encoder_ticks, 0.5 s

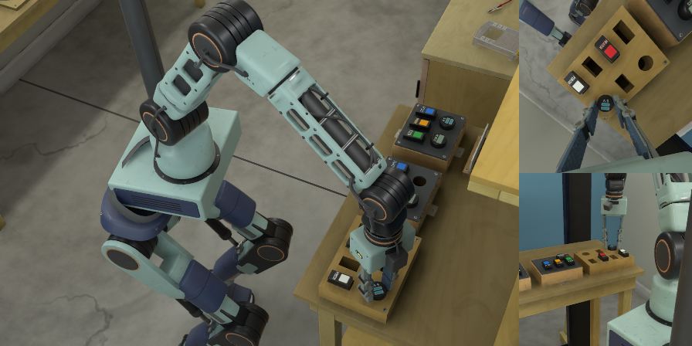R joints 27 29 3 97 -2 54 19, 492 -214 63, 0 0 -100, 68 73 0, 35. Torso joints 268. Camera 549 -845 1165, -25 59 -77, 96 28 -9
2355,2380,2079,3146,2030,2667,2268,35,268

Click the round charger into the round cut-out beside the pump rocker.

2355,2372,2079,3141,2031,2680,2268,0,268
